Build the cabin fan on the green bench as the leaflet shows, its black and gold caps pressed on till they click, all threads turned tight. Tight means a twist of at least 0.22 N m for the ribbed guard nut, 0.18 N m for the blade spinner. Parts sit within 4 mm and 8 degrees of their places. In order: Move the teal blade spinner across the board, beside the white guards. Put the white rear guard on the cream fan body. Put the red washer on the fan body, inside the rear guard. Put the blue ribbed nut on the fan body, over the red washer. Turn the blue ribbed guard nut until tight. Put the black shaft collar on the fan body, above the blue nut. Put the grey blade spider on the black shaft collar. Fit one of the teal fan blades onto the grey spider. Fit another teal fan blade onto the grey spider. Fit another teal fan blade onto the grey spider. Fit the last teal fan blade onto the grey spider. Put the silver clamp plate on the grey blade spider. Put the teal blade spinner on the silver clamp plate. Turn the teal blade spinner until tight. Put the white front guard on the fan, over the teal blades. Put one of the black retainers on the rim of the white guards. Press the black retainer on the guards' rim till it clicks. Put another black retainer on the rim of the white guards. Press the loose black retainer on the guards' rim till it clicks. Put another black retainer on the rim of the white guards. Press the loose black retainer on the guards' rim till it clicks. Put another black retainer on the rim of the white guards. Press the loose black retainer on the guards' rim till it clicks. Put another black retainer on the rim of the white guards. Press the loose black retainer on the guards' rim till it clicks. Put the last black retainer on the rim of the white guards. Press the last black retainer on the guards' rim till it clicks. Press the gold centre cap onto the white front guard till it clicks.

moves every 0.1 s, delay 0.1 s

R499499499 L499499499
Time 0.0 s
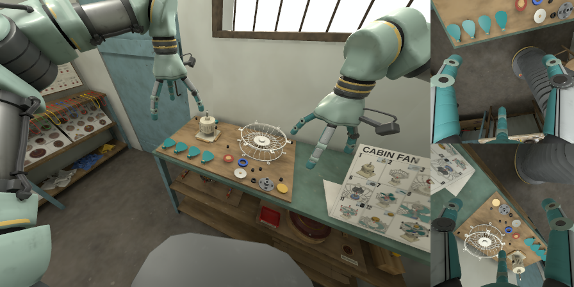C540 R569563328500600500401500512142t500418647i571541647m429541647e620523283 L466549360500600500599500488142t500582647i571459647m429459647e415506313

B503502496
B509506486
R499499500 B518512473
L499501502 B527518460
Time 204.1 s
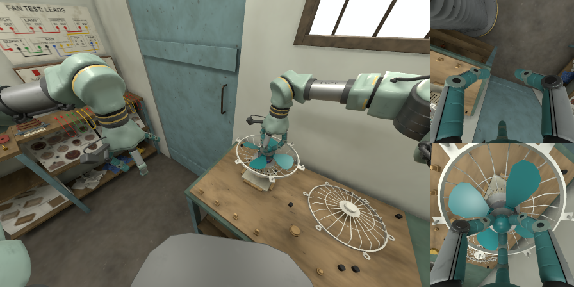C540 R551594361501600500578499562027t500478646i519510645m482512646e593524305 L441578321500600500404500473102t500534646i529483646m405445630e377532296

R500498499501576500500
R500498499500576500500
R500498499500576500500
R501498499501576500500
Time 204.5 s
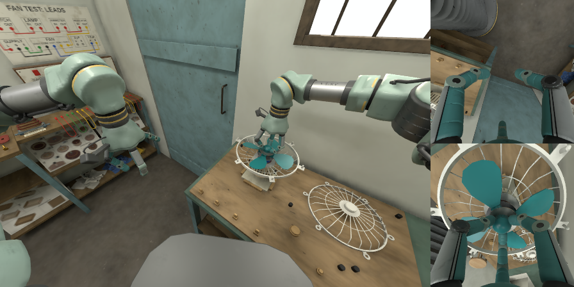C540 R551594361501600499598499478027t500478645i519510645m482511645e593525305 L441578321500600500404500473102t500534646i529483646m405445630e377532296

R501497499501576500500
R501497499501576500500
R501497499501576500500
R501498499500576500500i471485481m527480480
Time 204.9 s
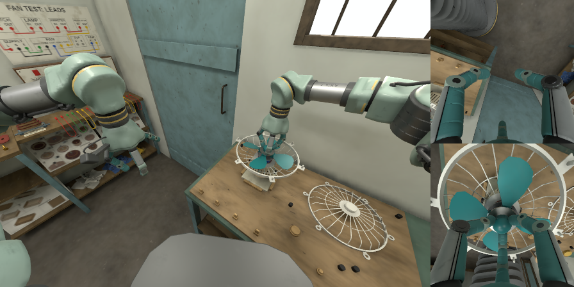C540 R551594361500600499554499416027t500478645i519510645m482512645e594526305 L441578321500600500404500473102t500534646i529483646m405445630e377532296

R501498499500576500500
R501498499501576500500
R501497499501576500500
R501497499501576500500
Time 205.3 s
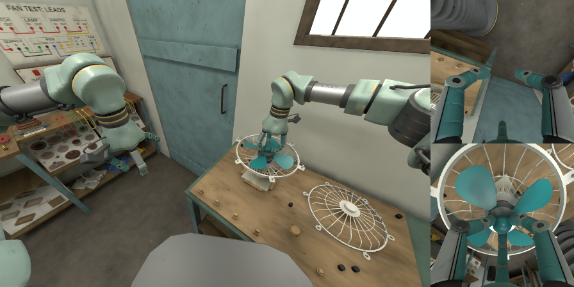C540 R551594361500600499468499405027t500478645i519510645m482511645e595528305 L441578321500600500404500473102t500534646i529483646m405445630e377532296

R501498499500576500500
R501498499500576500500
R501498499500576500500
R501497499500576500500
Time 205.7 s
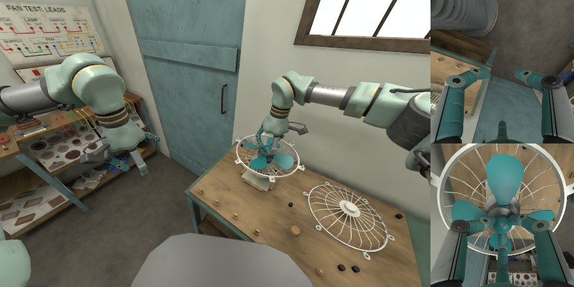C540 R551594361499600500403499476027t500478645i519510645m482511645e596531305 L441578321500600500404500473102t500534646i529483646m405445630e377532296

R501498499500576500500
R501498499500576500500
R501498498500576499500
R501497498500563499500t500523488i470486481
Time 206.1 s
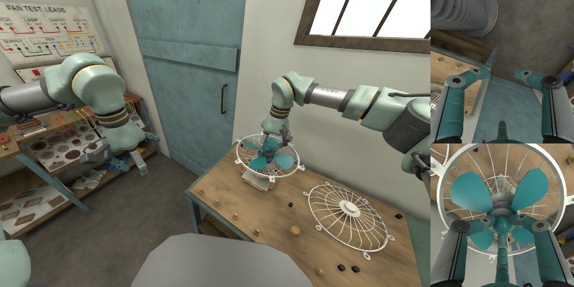C540 R551594361500600500420499560027t500478645i519510645m482511645e596534306 L441578321500600500404500473102t500534646i529483646m405445630e377532296

R501497498500539500500
hold
hold
hold
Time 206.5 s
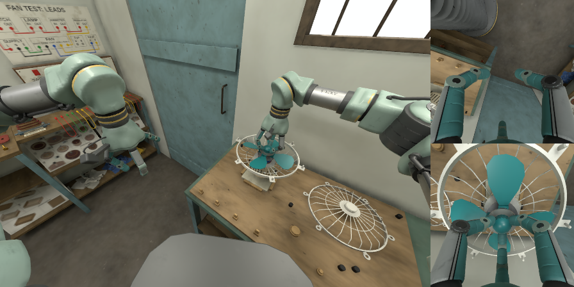C540 R551594361500600500454500589027t500478645i518511645m482510645e596535306 L441578321500600500404500473102t500534646i529483646m405445630e377532296

hold
Rt500518492i477489487m521484487
R501497499500496500500t500506498i492496497m508494497
R501497499500477500500t500499500i501500500m499500500
R501498498500455500500t500498500i502501500m499501500
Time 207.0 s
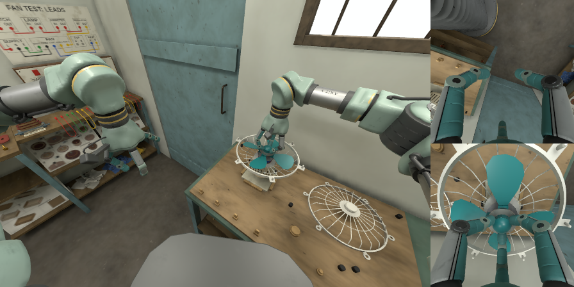C540 R551594361500600500448500586030t500477646i519511646m480511646e596535306 L441578321500600500404500473102t500534646i529483646m405445630e377532296

R501499498500439500500t500497499i502501499m498502499
R501499498500432500500i502501499m498502499
R501499498500430500500
R501499499500429500500m499501500
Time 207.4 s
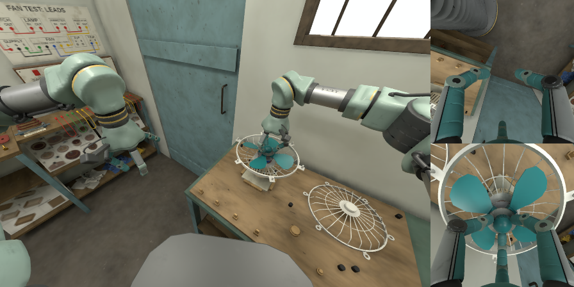C540 R551593361500600500404500528035t500474645i522513645m478512645e596532306 L441578321500600500404500473102t500534646i529483646m405445630e377532296

R500499498500429500500i501500500m498501500
R500499498500429500500t500499501i502501501m498501501
R500499498500429500500t500498501i502501501
R500499499500429500500t500498501i502501501m498501501
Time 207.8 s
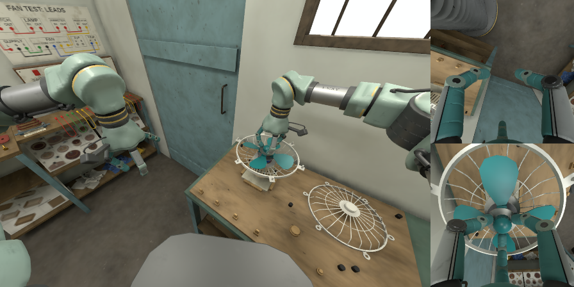C540 R551593361500600500410500456038t500473646i523514646m476513646e596530305 L441578321500600500404500473102t500534646i529483646m405445630e377532296

R501499499500429500500
R501499499500429500500
R501499499500430500500
R501498499500430500500
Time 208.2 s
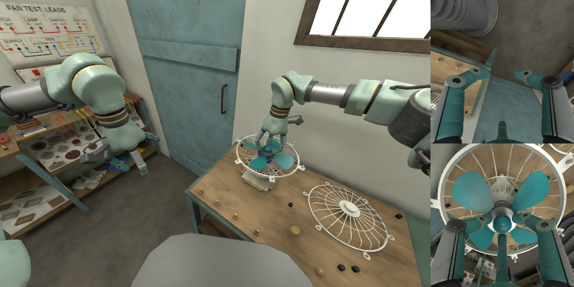C540 R551594361500600499482499402041t500472646i524514646m475514646e594528305 L441578321500600500404500473102t500534646i529483646m405445630e377532296

R501498498500430501500
R501499498500429501500
R501499498500429501500
R501499499500429500500
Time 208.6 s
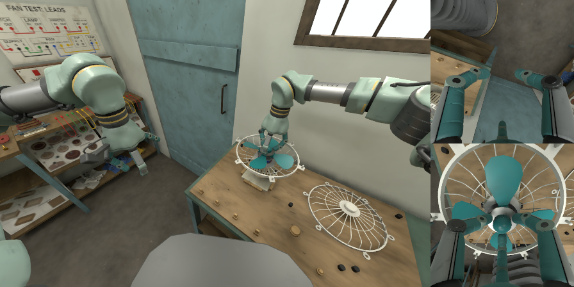C540 R551594361500600499560500420041t500472646i524514646m475514646e594526305 L441578321500600500404500473102t500534646i529483646m405445630e377532296

R501498499501429500500
R500498499501429500500
R500499498500429500500
R501499498500430500500
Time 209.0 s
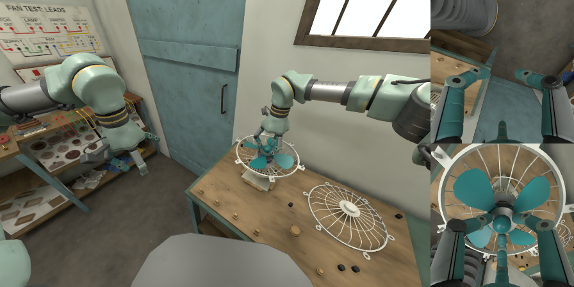C540 R551593361500600500600500491041t500472646i524514646m475514646e593525305 L441578321500600500404500473102t500534646i529483646m405445630e377532296

R501499498500430500500
R501499499500429500500
R500499499500429500500
R500499499499433500500
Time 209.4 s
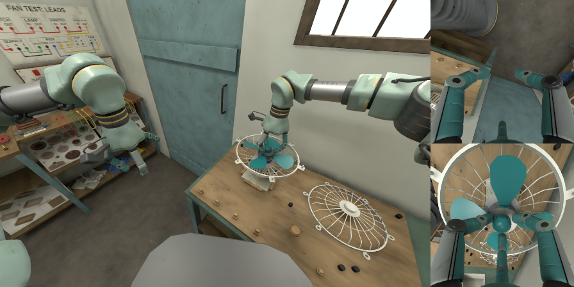C540 R551594361500600500573500568041t500472646i524514646m475514646e593524305 L441578321500600500404500473102t500534646i529483646m405445630e377532296

R500498498500452500500
R501499498
R501502498500491500500
R501504499
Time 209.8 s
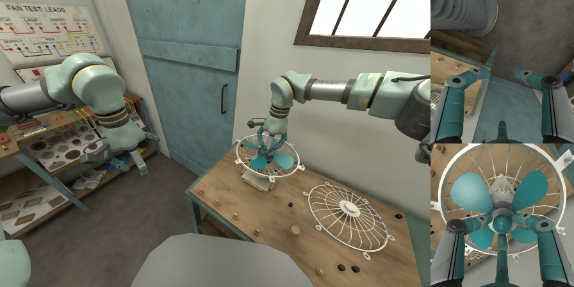C540 R551594361501600500539500592041t500472646i524514646m475514646e593523305 L441578321500600500404500473102t500534646i529483646m405445630e377532296

R501504499500495500500
R501502499500492500500
R501502498500492500500m500501500
R501501498i501501500
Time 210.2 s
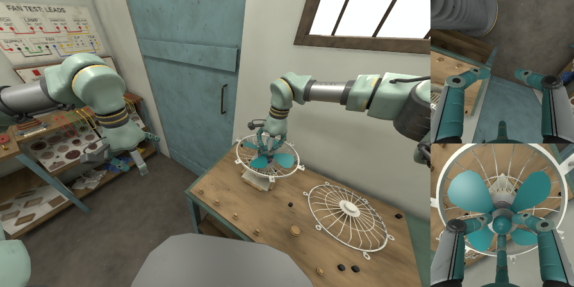C540 R551594361501600500533500594041t500472646i524514646m475514646e593524305 L441578321500600500404500473102t500534646i529483646m405445630e377532296

R501498498
R501496499i502500501
R501495499
Ri501500501
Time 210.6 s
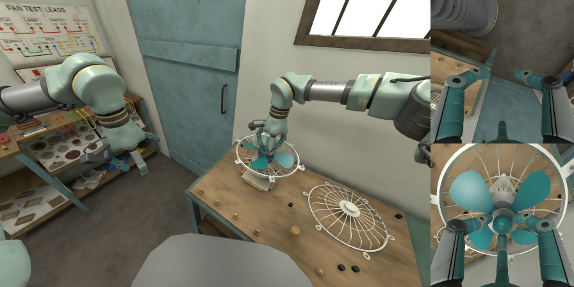C540 R551594361501600500531500595042t500472646i525515646m475514646e593523305 L441578321500600500404500473102t500534646i529483646m405445630e377532296

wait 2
Ri499500499
hold
Rt500504500i495497499m504498500
R500499498i496498500
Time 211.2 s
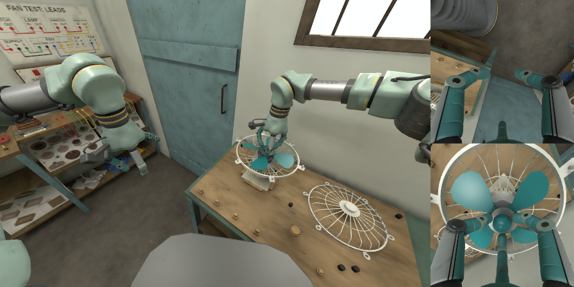C540 R551593361501600500531500595041t500472646i525514646m475515646e593523305 L441578321500600500404500473102t500534646i529483646m405445630e377532296

R500499498500501500500t500504500m504498500
Rt500504500i496498500m504497500
R501499498500513500500t500504500i496498500m504497500
R501499498500535500500t500499500i496498500m500499500
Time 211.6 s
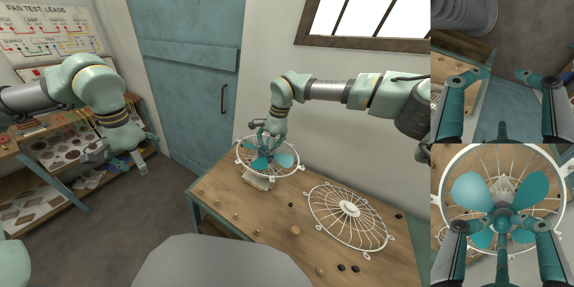C540 R551593361501600500533500595032t500476646i521512646m479512647e592523305 L441578321500600500404500473102t500534646i529483646m405445630e377532296

R501499499500556500500t500507497i491495496m509494496
R501499499500567500500t500516493i480489489m519488489
R501499498501571500500t500518492i478489487m522486487
R501499498501572500500t500519491i476488486m524485485
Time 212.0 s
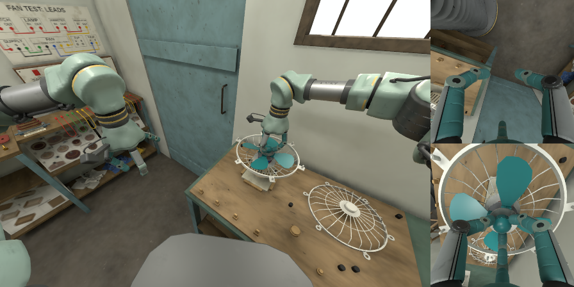C540 R551594361501600499587500549028t500478646i520510646m481512646e593524305 L441578321500600500404500473102t500534646i529483646m405445630e377532296

R501499498501572500500t500521489i473487483m526483482
R501498498500572500500t500523487i470486480m528482480
R501498498500572500500
R501498498500572500500t500523488
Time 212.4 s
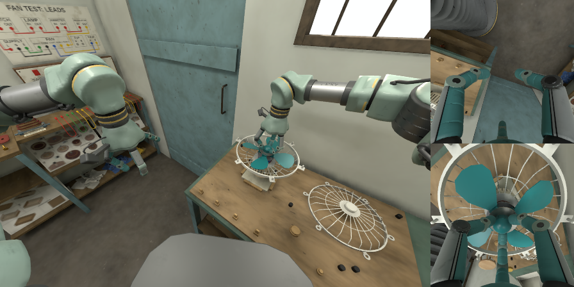C540 R551594361500600499594500467027t500479645i520509646m482512646e593525305 L441578321500600500404500473102t500534646i529483646m405445630e377532296

R501498498501573500500
R501498498501573500500
R501498498501572500500
R501498498500572500500i469487481
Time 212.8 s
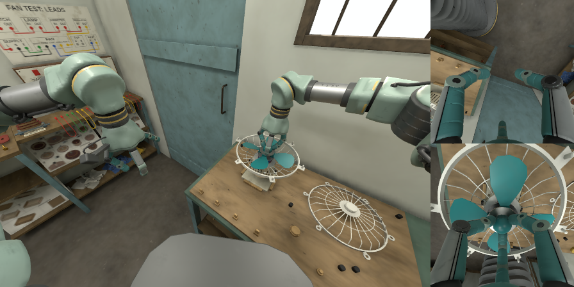C540 R551594361500600500547500412027t500479645i520509646m482512646e594526305 L441578321500600500404500473102t500534646i529483646m405445630e377532296

R501498498500566500500
R501498498500556500500
R501498498500546500500
R500498498500540500500
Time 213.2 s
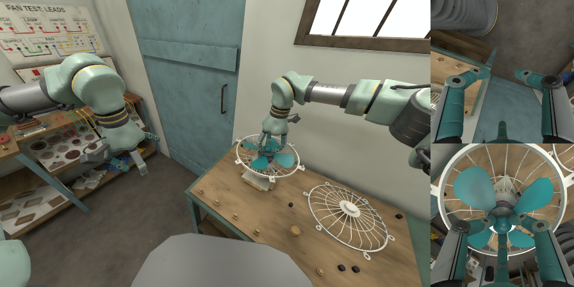C540 R551594361500600500469500405027t500479645i519510646m481511646e595528305 L441578321500600500404500473102t500534646i529483646m405445630e377532296

R500498498500538500500
R500498498501537500500
R500498498501537500500
R500498498500537500500
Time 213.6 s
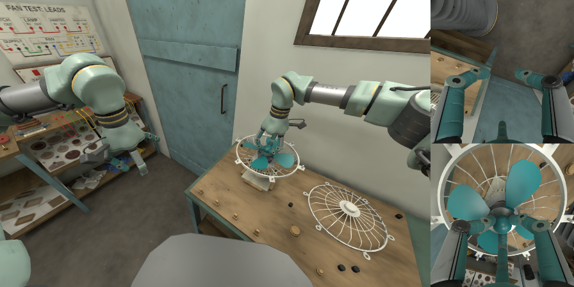C540 R551594361500600500431500427027t500479645i519510646m481511646e595529305 L441578321500600500404500473102t500534646i529483646m405445630e377532296

R500498498500538500500
R500498498500538500500
R500498498500538500500
R500498498500537500500i469487481m527481481
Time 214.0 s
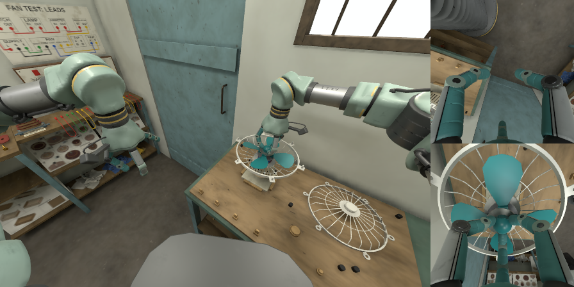C540 R551594361500600500407500464027t500479645i519510646m482512646e595530305 L441578321500600500404500473102t500534646i529483646m405445630e377532296

R500498498500537500500
R500497498501538500500
R500497498501538500500
R500497498500538500500
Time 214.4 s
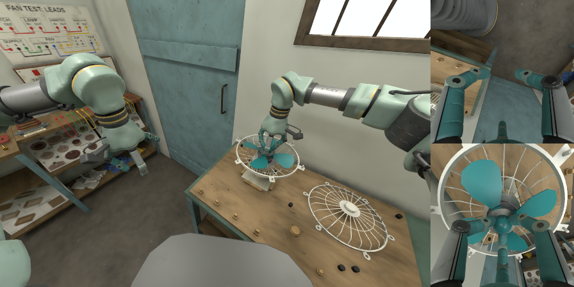C540 R551594361500600501400500507027t500479645i519510646m482512646e596532305 L441578321500600500404500473102t500534646i529483646m405445630e377532296

R500498498500533500500
R500497498500526500500t500522488i468489480
R500497498500519500500
R500497498500515500500i467491480m525478481
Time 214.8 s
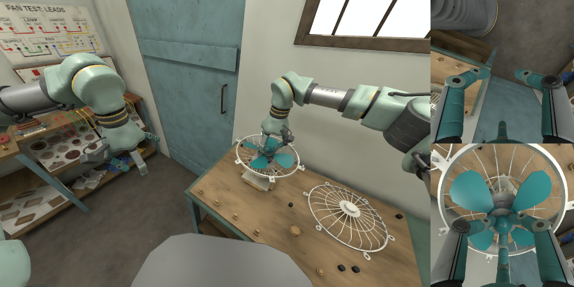C540 R551594361500600500408500539027t500479645i520509646m483513645e596532305 L441578321500600500404500473102t500534646i529483646m405445630e377532296

R500498498500496500500
hold
hold
hold
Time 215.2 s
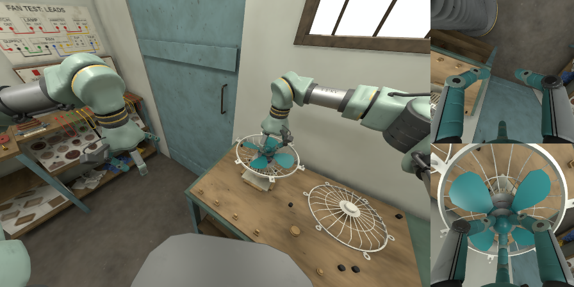C540 R551594361500600500407500536027t500479645i519510646m482512645e596532306 L441578321500600500404500473102t500534646i529483646m405445630e377532296

hold
R500498498500500500500t500513494i481493491m515488491
Rt500501500i498499500m502499500
Rt500499500i501501500m499501500
R501496498t500498500i502502500m498501500
R501483498t500497499i502502499m498501499
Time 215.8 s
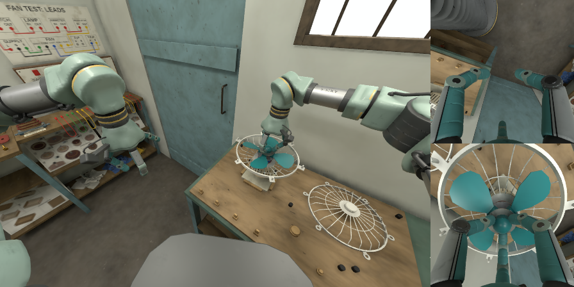C540 R551594361500600500406500535031t500477646i521510646m480513646e596532306 L441578321500600500404500473102t500534646i529483646m405445630e377532296

R504467497t500494500i505504500m495502500
R512460492t500494500i505504500m494502500
R523464484t500495501i504503501
R539478475500499500500i502502501
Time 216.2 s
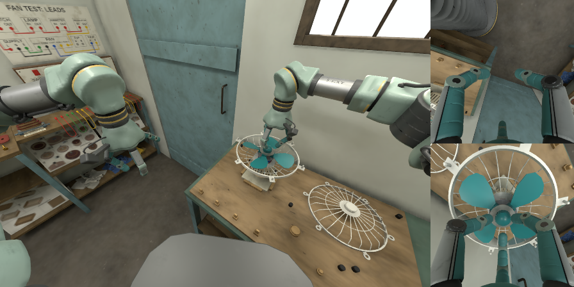C540 R553584359500600500407500536042t500471646i525514646m475515646e598525303 L441578321500600500404500473102t500534646i529483646m405445630e377532296

R551491467
R558504463500498500500t500499500i501501500
R560512462
R559518462500498500500
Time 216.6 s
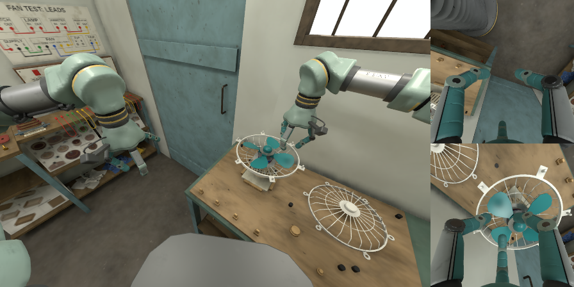C540 R570582349500600501406500534046t500469646i527515647m473516646e614526290 L441578321500600500404500473102t500534646i529483646m405445630e377532296

R558521462
R556523462499498500500
R556525463
R555527463499498500500
